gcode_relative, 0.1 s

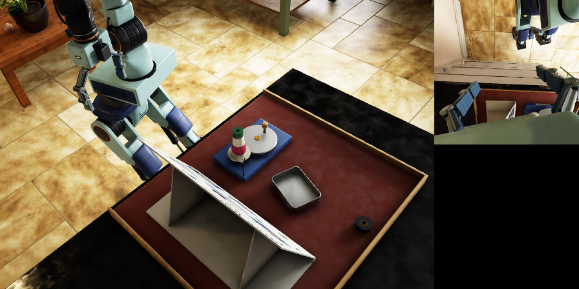R 182 -303 1141, 0 0 -100, 0 100 0, 138. Base. Camera 904 -923 1853, -35 58 -73, 89 45 -8

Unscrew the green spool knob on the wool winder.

M100 (base) 13.7 2.9 -2.4
